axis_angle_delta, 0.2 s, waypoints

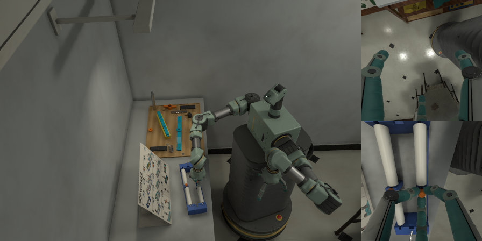R 514 56 77, -1 -6 -100, -76 65 -3, 11, tips 0 -14 145, 13 6 146, -12 6 144. L 253 360 329, 0 0 -100, 0 -100 0, 142, tips 0 82 147, 71 -41 147, -71 -41 147. Base. Camera 844 1006 1624, -18 -68 -71, -95 31 -6

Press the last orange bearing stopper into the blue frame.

right position: 0.0 0.0 -0.8; rotation: -0.41 -0.90 -0.13 0.1; gripper: 0.0; thumb: -0.1 1.0 -0.5; index: -0.8 -0.5 -0.4; middle: 1.0 -0.9 -0.7
left position: 0.0 0.0 0.0
base: 0.0 0.0 0.0
